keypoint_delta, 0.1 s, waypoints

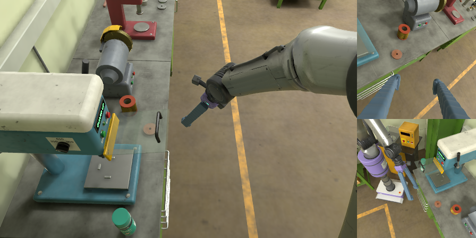R 93 823 637, -11 88 46, 66 -28 70, 111. Camera 1179, 1 81 58, 100 -1 0

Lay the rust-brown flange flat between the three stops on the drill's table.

R468564523469484509472494511
